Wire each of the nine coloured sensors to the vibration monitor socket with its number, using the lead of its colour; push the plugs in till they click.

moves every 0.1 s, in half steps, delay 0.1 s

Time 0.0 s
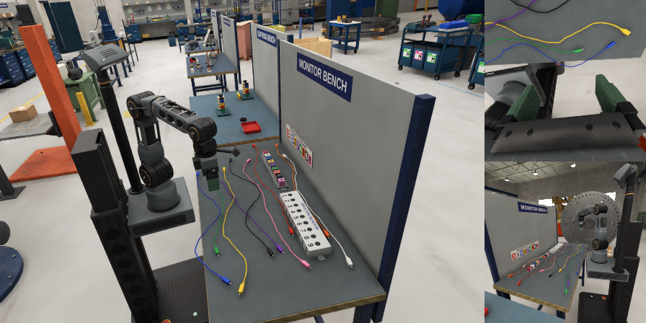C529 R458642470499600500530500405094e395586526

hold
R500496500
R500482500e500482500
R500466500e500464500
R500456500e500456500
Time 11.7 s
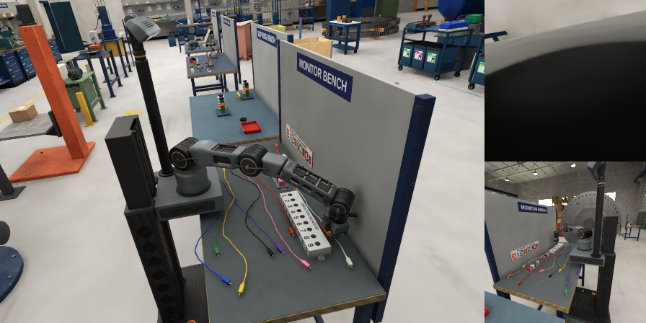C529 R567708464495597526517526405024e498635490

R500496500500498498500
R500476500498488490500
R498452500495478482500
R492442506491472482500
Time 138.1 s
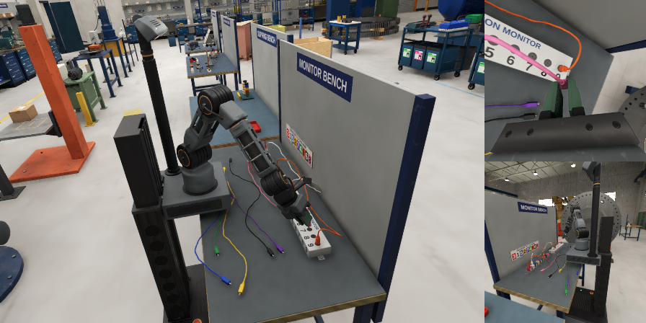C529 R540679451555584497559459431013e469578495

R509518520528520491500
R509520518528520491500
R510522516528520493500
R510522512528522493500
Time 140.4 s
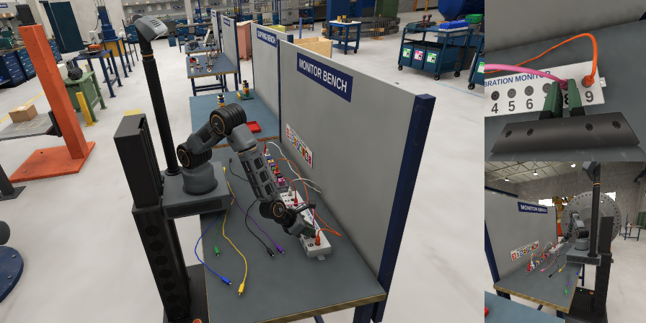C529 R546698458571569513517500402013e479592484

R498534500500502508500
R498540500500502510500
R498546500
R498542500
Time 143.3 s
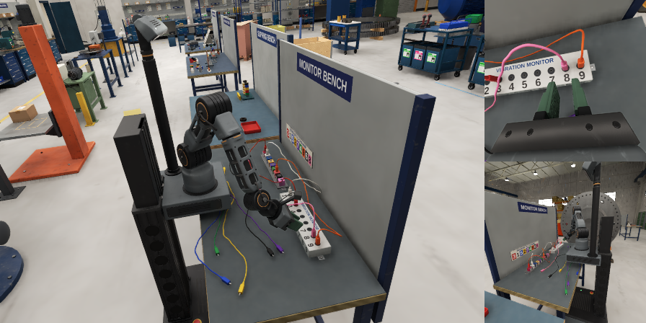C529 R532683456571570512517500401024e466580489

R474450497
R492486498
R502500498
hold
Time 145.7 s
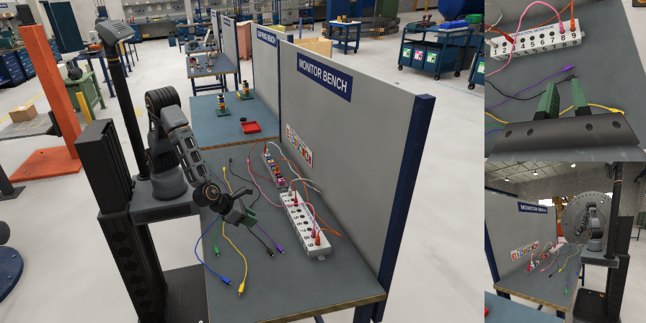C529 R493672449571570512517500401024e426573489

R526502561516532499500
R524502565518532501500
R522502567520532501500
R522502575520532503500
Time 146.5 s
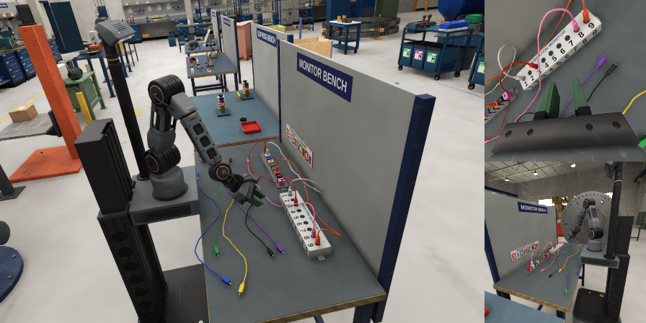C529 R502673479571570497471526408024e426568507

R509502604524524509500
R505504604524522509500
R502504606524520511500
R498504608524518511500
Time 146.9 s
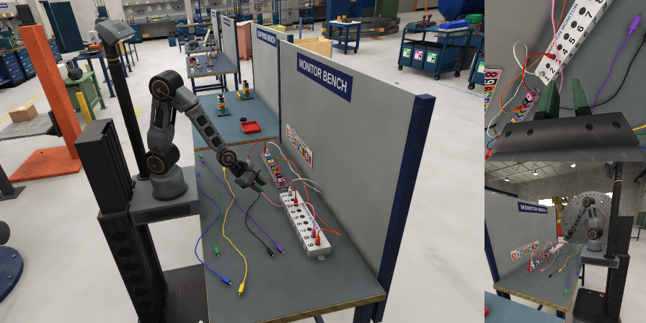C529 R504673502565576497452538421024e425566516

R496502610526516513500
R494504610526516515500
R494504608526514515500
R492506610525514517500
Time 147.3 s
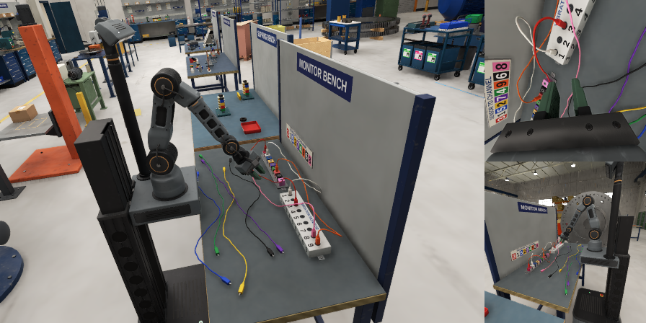C529 R504674526557582503438546436024e423565523

R488506614527514519500
R486506612527514519500
R484508612529512521500
R484506610529510523500
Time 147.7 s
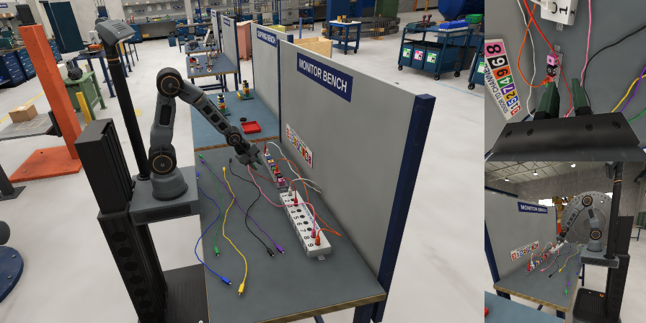C529 R501675549546588514425547453024e425566528

R485506604527510523500
R485508600527512523500
R485510596527512523500
R485512594527510525500
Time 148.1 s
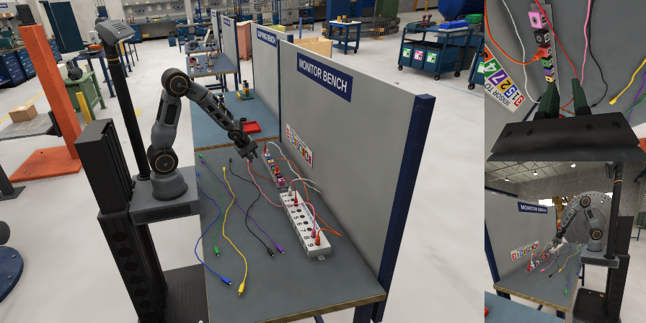C529 R497677572533590529414541470024e430568534

R485514590527510525500
R485516586527510523500
R485520584527510523500
R487526580527510525500
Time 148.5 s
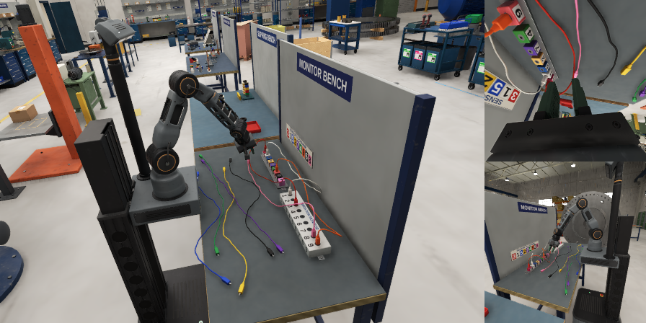C529 R492680593519587545406529484024e436573542

R489532576527512525500
R492538570525514523500
R494548558523516521500
R498558546523516519500
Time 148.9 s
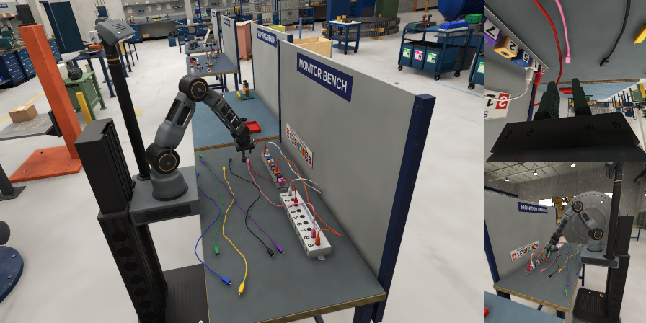C529 R489687610508579560401512497024e443580550

R507560528518516515500
R512552510512516508500
R508532500506510504500
R504510498
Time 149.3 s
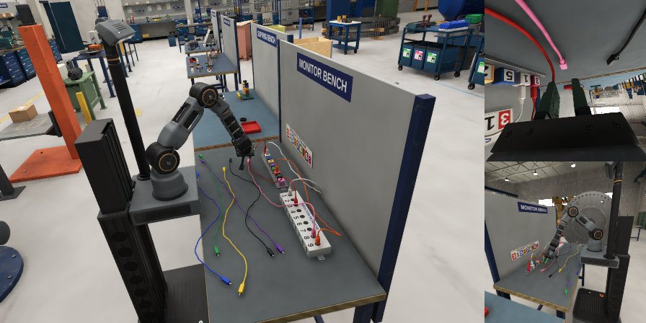C529 R489698618506572569400501508024e451590557

hold
hold
hold
hold
hold
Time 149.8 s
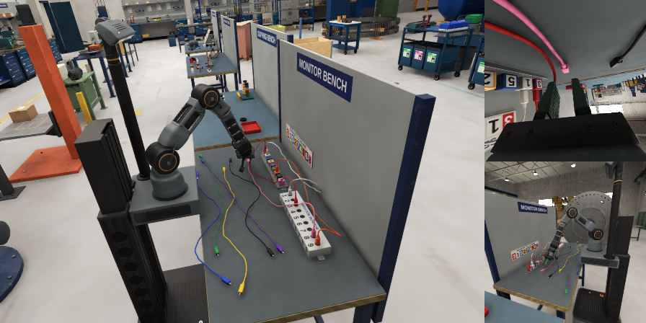C529 R490700617508571570401500511024e452591558

R501518520
R503534538
R503538538
R503530526
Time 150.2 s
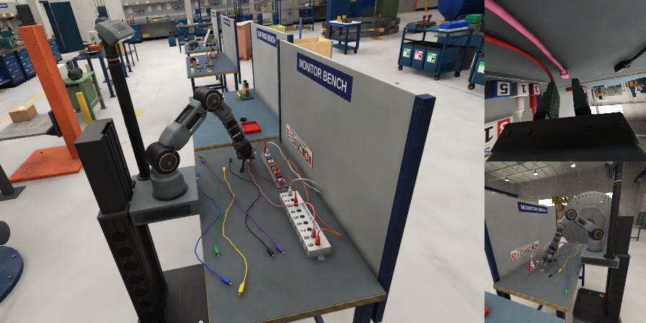C529 R490705623507571570401500511024e453595561

R502522512
R500516504
R500508500
hold
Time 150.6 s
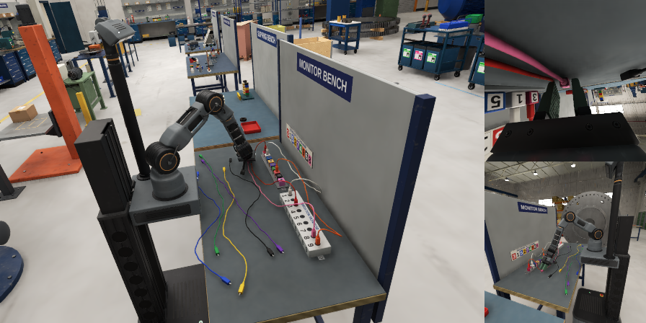C529 R490709625508571570401500511024e454600564

hold
R500504498500500502476
hold
hold
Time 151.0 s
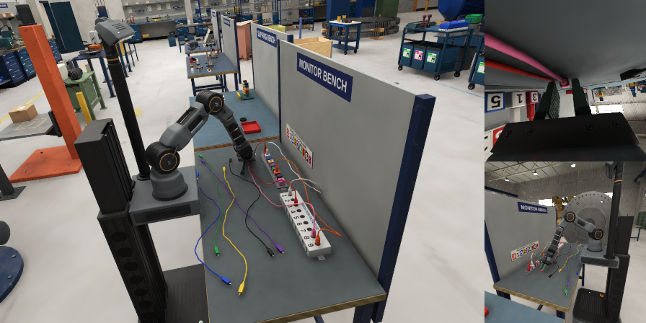C529 R490709625508571570401500511023e454600564

hold
hold
hold
hold
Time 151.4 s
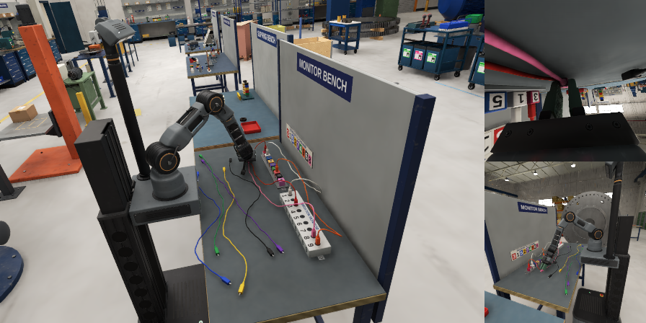C529 R491709625508571570401500511013e455600564

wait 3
R496486508496486492500
R497466516493474484500
R504456514489472480500
R508456504489472478500
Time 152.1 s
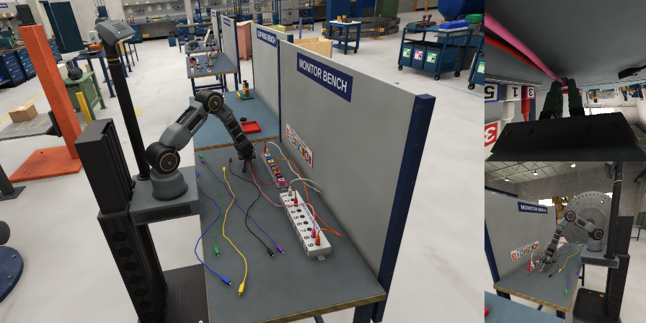C529 R491706627505572569400507501012e453598564

R510456496489474476500
R512458488487476474500
R515458482485476473500
R517460477485478473500
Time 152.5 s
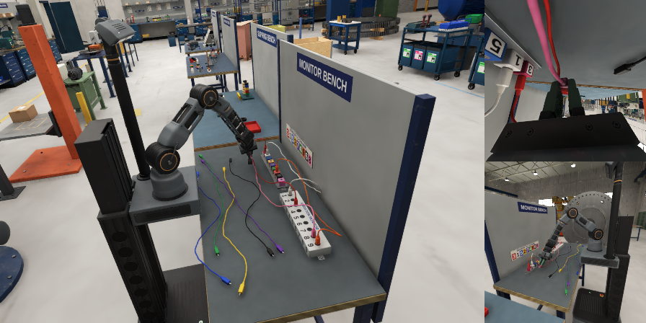C529 R493696626506577563405524480012e449591561

R519462469485480471500
R521464465485482471500
R523466459483482471500
R524468455483484471500
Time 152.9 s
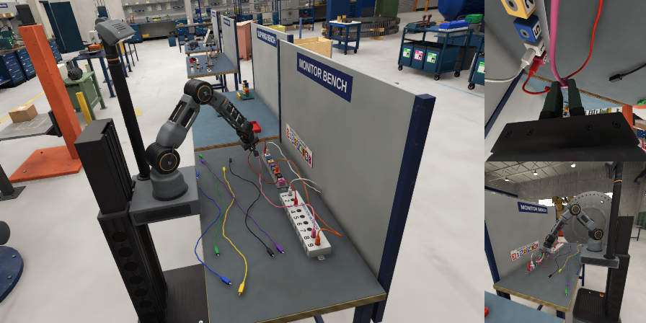C529 R497688620514582555417540462012e445584556

R526470453483484471500
R528472449483484471500
R530476445481484469500
R528480443481486471500
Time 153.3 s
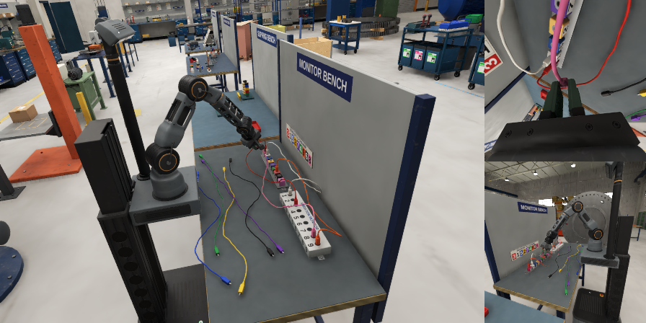C529 R503681609526584547433551446012e441579550

R528482441481486471500
R528484439479486471500
R530488437477486473500
R530494437477486475500
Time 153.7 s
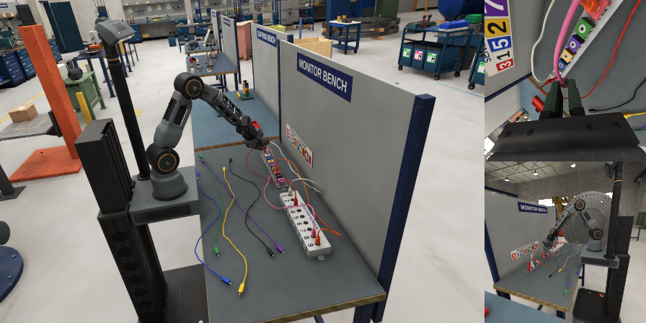C529 R508677598538584539449554433012e438575545

R530498437477484475500
R530502439477484475500
R528508439475484475500
R528512439475484477500
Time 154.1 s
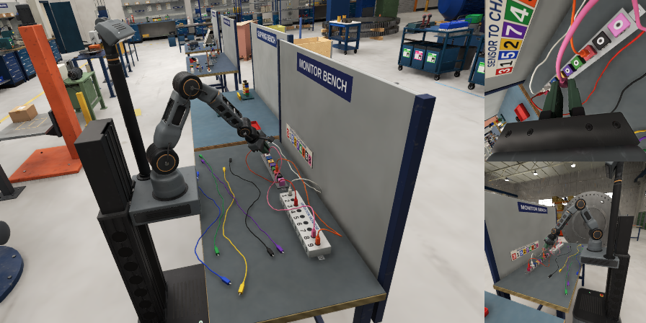C529 R515676583552581529471548417012e438574541

R528516443473484479500
R526520449473484481500
R524526453473482483500
R523530457473480483500
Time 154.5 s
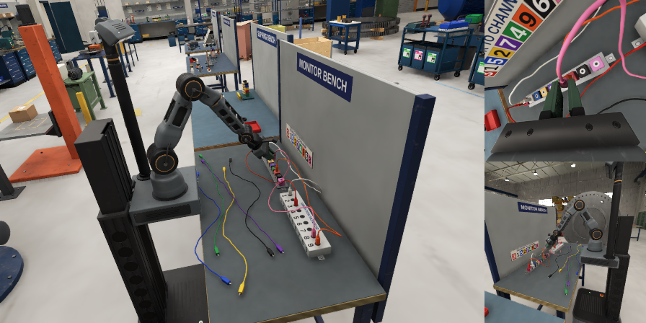C529 R522679571561576520489534406012e442575539

R521534463470480485500
R519536469470480487500
R517540475472480487500
R515540478474480489500
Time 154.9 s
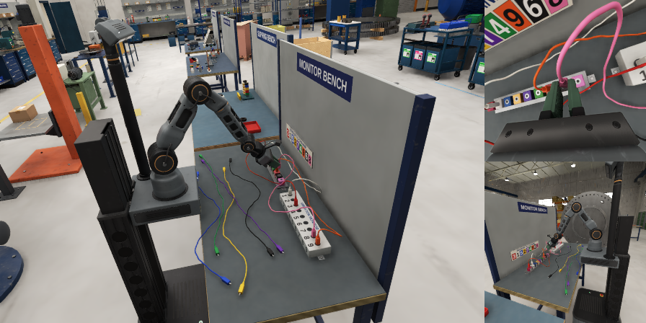C529 R526686562567573514508513401012e448579539

R508526488484488493500
hold
hold
R500498500
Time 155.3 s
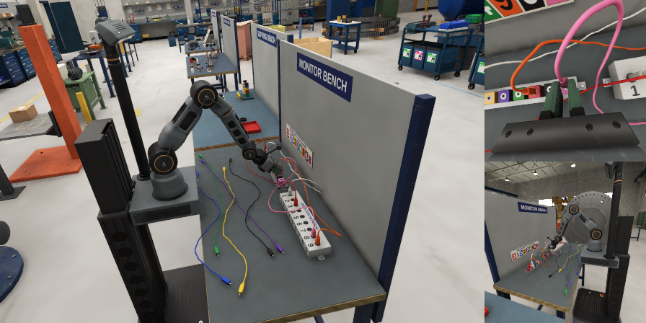C529 R528692559570571512517500402012e453583539

hold
hold
hold
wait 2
R498514500
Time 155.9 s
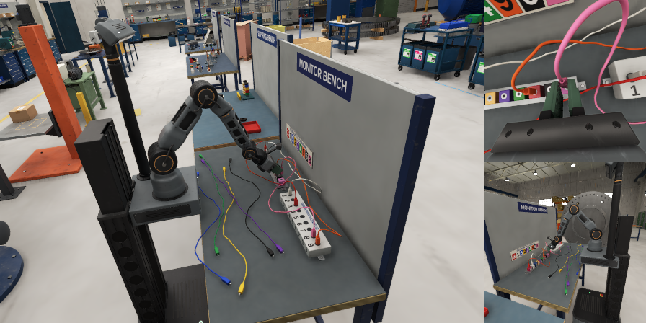C529 R528692559570571512517500401012e453583539

R496528500
R496528502
R498518500
R500516500
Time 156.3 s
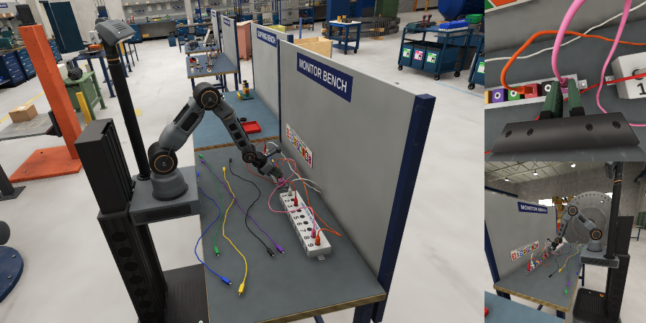C529 R528697560570571512517500401012e455586540

R500518500500500502500
R498522500500500504500
R498530500
R500536500498500508500
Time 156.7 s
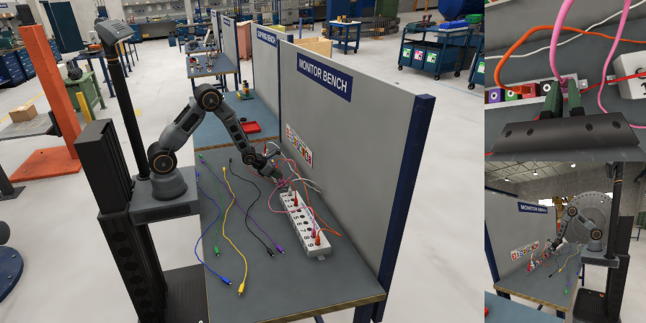C529 R528698559570570512517500401012e457587541

R500542500498500510500
R500542500
hold
hold
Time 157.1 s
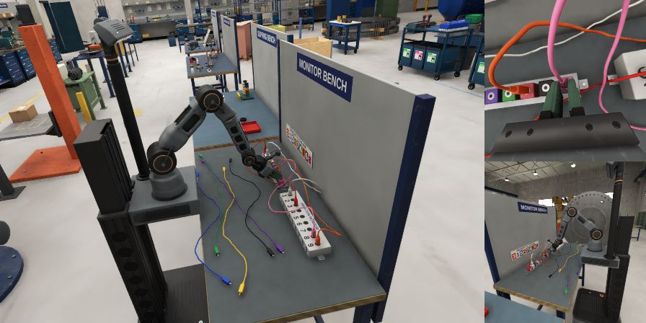C529 R528700560571570512517500401013e458589542

R500514500500500508500
R500500500500500504500
R500496500
hold
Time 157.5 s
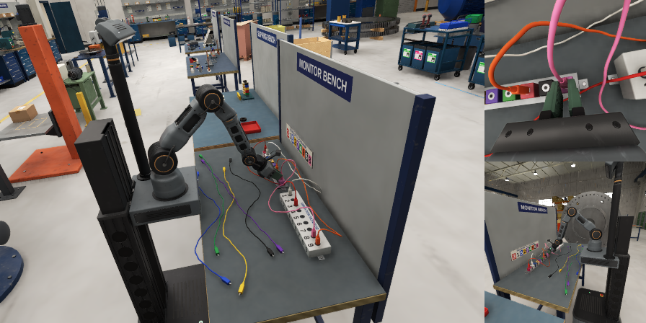C529 R528700560570570512517500401012e457588541

hold
R500498500500500500511
R500500500
R500502500
hold
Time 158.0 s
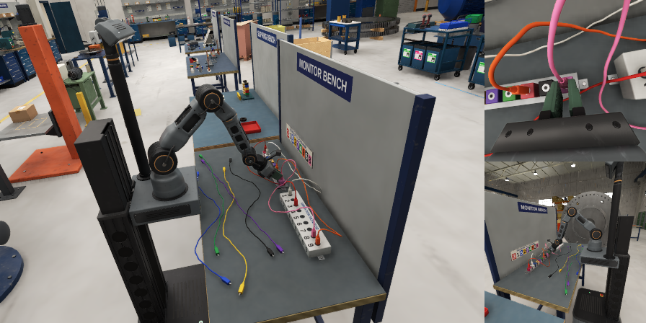C529 R528700560570571512517500401013e458588541

hold
R500500500
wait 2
R492492498
R484482497
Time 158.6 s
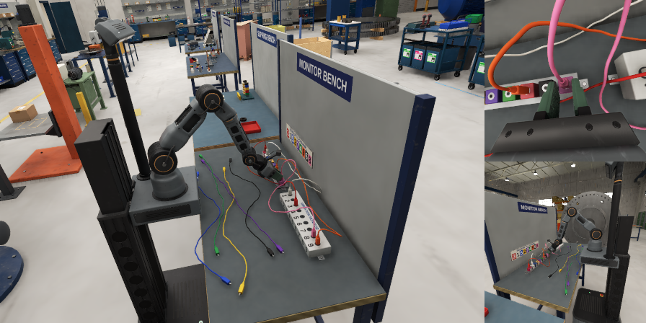C529 R528700560570571512517500401023e458588541

R480462505506506504500
R477446515516514509500
R467438525522520511500
R451440532526520515500
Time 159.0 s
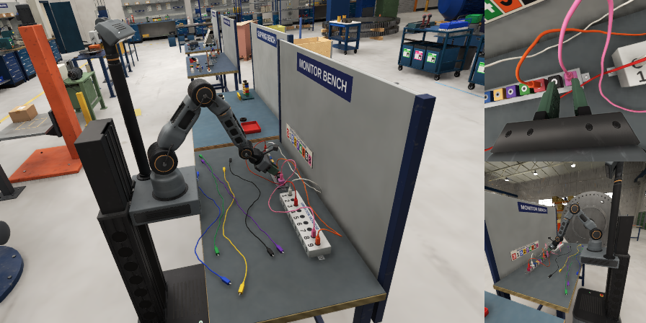C529 R523690561568572513510508401023e451582540

R441448538525518519500
R433458542527518521500
R427470544527516523500
R423478543525514525500
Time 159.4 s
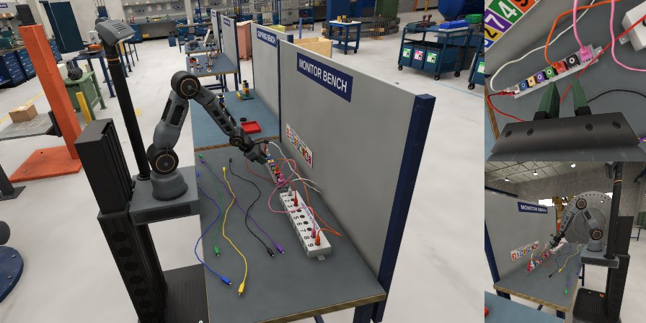C529 R509680570559578519493528404023e437572539

R423486543525514527500
R422492545525514527500
R426496548523512529500
R426502546523512529500
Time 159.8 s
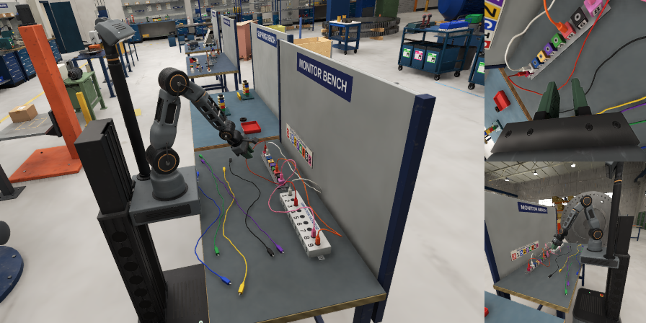C529 R492677580546584528476543413023e426568537

R428506546521512531500
R432508546521512531500
R436512544519514531500
R441516542517514531500
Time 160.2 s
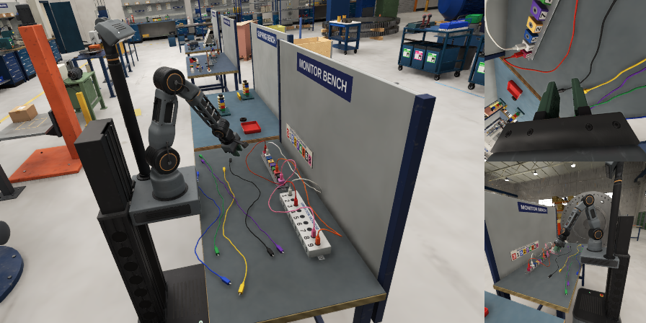C529 R477678590530587538457548424023e422567538

R445518542517514533500
R449518542517516533500
R455520541515518533500
R461522539513518530500
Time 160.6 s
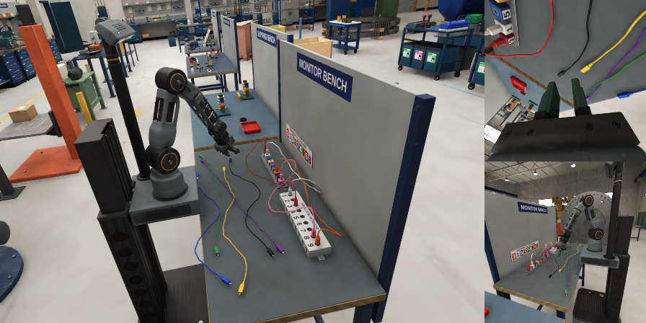C529 R465682599514587547437544436023e423568541

R467522539513520528500
R473522539513522528500
R481522535511522528500
R485524534511524528500
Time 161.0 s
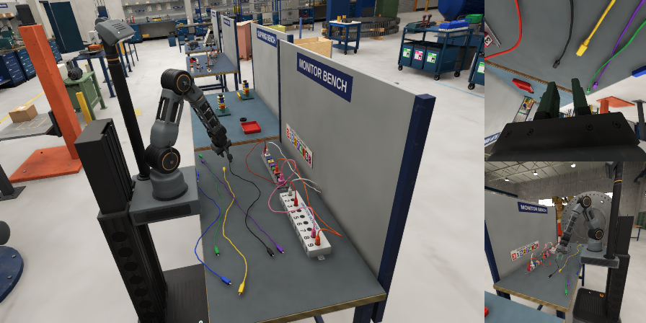C529 R458687608503585553419533452023e427571548

R491524534511526526500
R497524534511526524500
R503524532513528522500
R509524530513530522500
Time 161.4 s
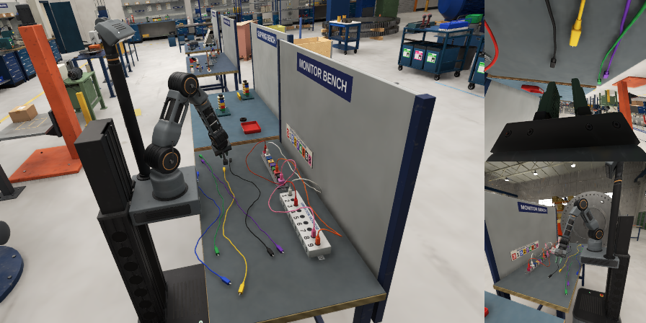C529 R456692616498580560406519471023e431576555

R515524529511530520500
R521524529511530518500
R527524527511530516500
R529522523512530514500
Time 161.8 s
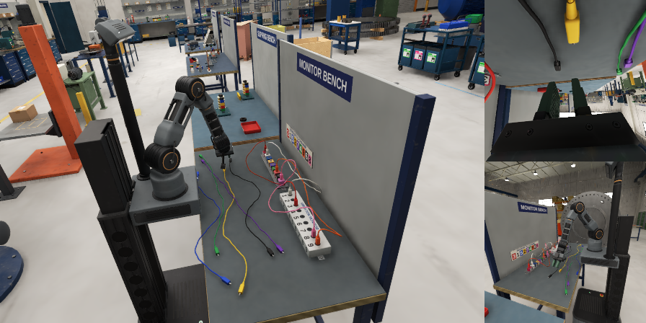C529 R460697622501574568400506495023e436582561

R520512513508518508500
R508504504
hold
R500500500500500500500
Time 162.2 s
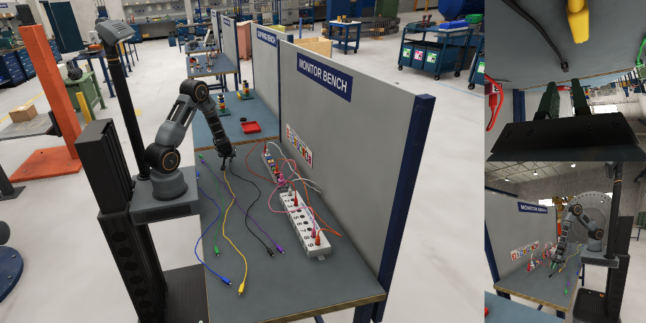C529 R464700625505571571400500507023e440586565

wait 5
R499516520
R501532538
R503538538
R501532524
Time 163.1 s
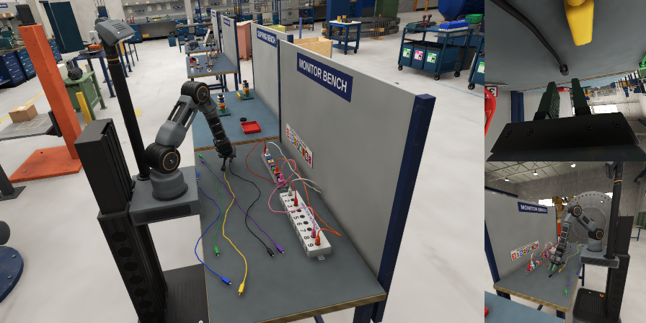C529 R464704629505571571400500507023e440590568

R500522512
R500514504
R500508500
hold
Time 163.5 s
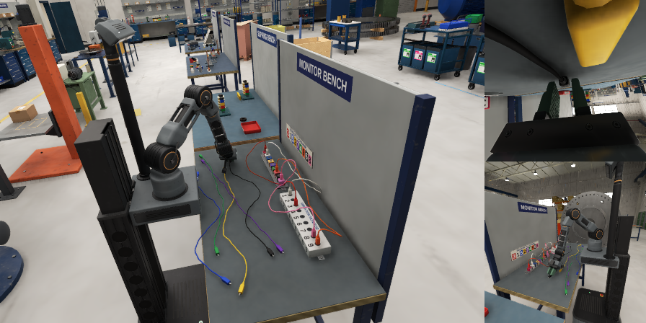C529 R464709632505571571400500507023e442595572

hold
R500500500500500500476
hold
hold
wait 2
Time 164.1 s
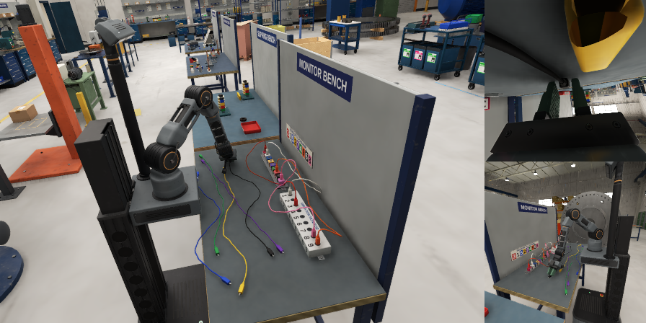C529 R464709632505571571400500507023e442595572

hold
hold
hold
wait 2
R486480490494490490500
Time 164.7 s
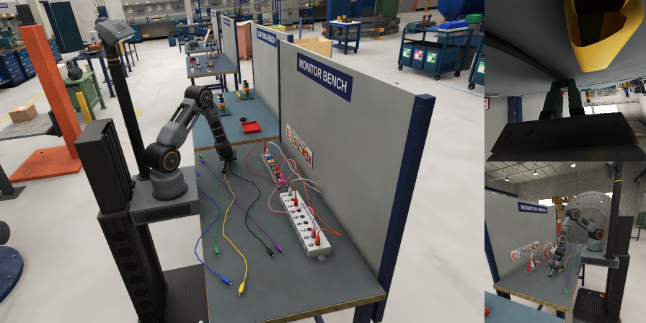C529 R464709632505571571400500507013e442595572

R471460481489480480500
R467452475485476475500
R473454473485476475500
R481454469487476474500
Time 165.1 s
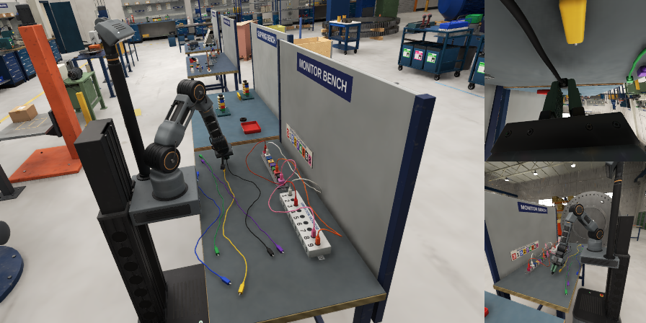C529 R458701628506576565401515492013e436587568

R487454468487476474500
R493456464487476474500
R501456462485478473500
R511456458485480471500
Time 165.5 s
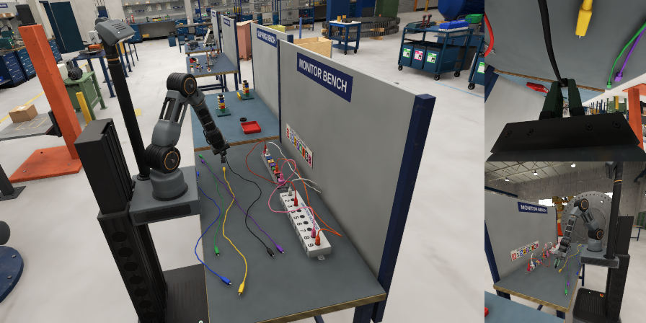C529 R456691621511580559410533472013e429577560

R520458455485480471500
R528462451483482471500
R534462449483484469500
R542464447481484469500
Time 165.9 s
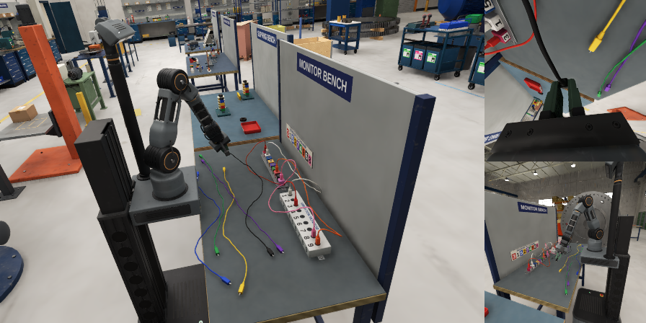C529 R461682610521583551424547455013e423570549

R550468446479486471500
R560472444477488471500
R562476444477490473500
R568480444475490473500
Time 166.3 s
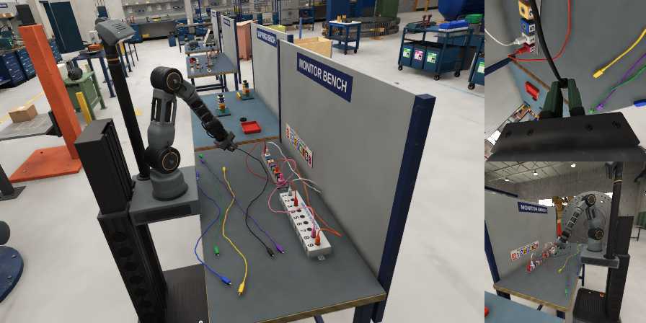C529 R472675598535584540441553439013e419567540

R572484444475490473500
R574488446473490475500
R574492448471492477500
R576498451471490477500
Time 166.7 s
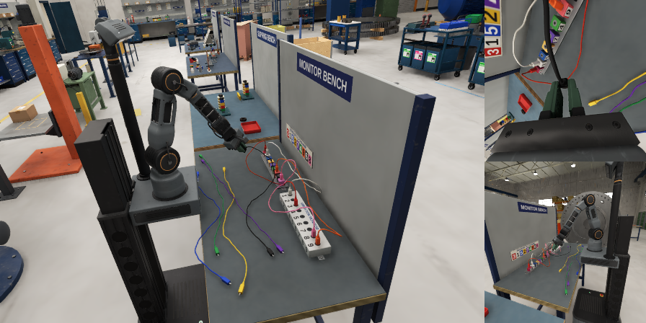C529 R487672586548583527457549425013e421566537

R578502455471488479500
R573510458471488481500
R571514460469486481500
R569520466471482481500
